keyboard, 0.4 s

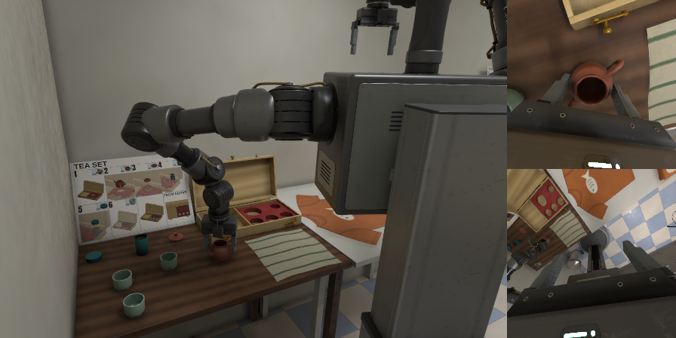R 374 -54 1078, 0 100 0, 100 0 7, 110. L -98 583 936, 1 99 13, 100 0 -6, 75. Base. Camera 619, 1 31 95, 100 -2 0

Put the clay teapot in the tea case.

L> f1 x12
